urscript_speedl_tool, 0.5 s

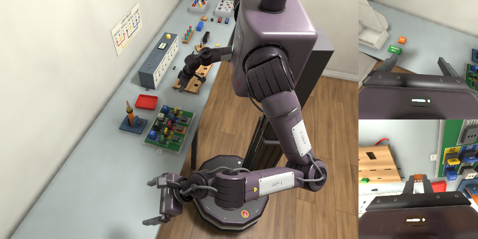R -11 947 1006, -27 96 11, -37 0 -93, 23. L -111 729 273, -75 66 2, 3 -1 100, 110. Base. Camera 1051, -2 77 64, 100 3 0

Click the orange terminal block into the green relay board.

speedl(in_tool([0.073, 0.227, -0.022, -0.03, 0.00, -0.05]), a=5) # right
rq_move(228) # right
speedl(in_tool([0.000, 0.000, 0.001, 0.00, 0.00, 0.00]), a=5) # left
rq_move(0) # left
set_base([0.000, 0.000, 0.000])
